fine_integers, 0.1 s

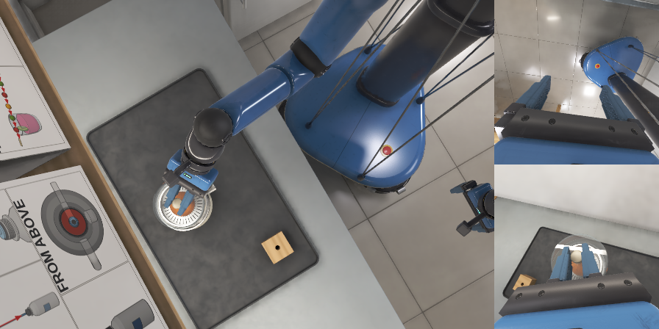R 627 -339 229, 75 -1 -66, -1 -100 0, 22. L 274 273 56, 3 1 -100, -54 -84 -2, 94. Base. Camera 577 -200 1354, -9 -5 -99, -51 86 1
62703,-33855,22908,28604,-196,12886,2200,27432,27259,5620,-30008,8770,-426,9400,0,0,0

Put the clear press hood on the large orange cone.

62657,-33768,22086,28595,-189,12890,2100,27439,27273,5608,-30009,8770,-428,9400,0,-12,4
